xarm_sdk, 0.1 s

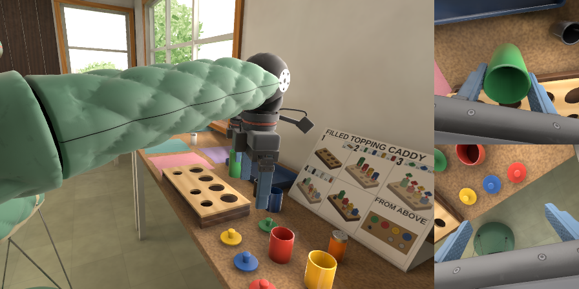R 814 -354 1016, 0 0 -100, 0 -100 0, 110. L 889 129 908, 0 1 -100, 0 -100 -1, 58. Base. Camera 676 -787 1235, 14 95 -29, 99 -13 5
right.set_servo_cartesian([814.5, -354.0, 1015.9, -180.0, 0.1, 0.0])
right.set_gripper_position(850)
left.set_servo_cartesian([889.4, 129.0, 908.2, -179.6, -0.2, 0.0])
left.set_gripper_position(445)
base.move(0.0, 0.0, 0.0)

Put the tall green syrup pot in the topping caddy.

right.set_servo_cartesian([814.4, -353.8, 1016.0, -180.0, 0.1, 0.0])
left.set_servo_cartesian([879.2, 132.1, 936.8, -179.7, -0.2, 0.0])
left.set_gripper_position(368)
